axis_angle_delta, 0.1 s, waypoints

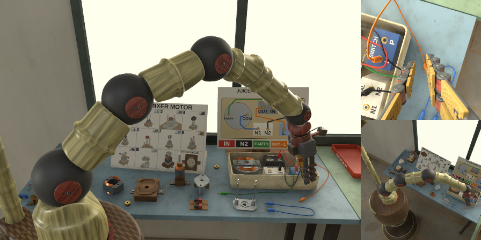R 779 -330 106, 24 -19 -95, -58 -81 1, 21. Base. Camera -227 -553 792, 70 57 -44, 63 -78 -2

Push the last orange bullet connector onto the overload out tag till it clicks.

position: -0.9 -1.3 -5.5; rotation: 0.60 0.80 -0.06 15.0; gripper: 2.5
base: 0.0 0.1 0.0
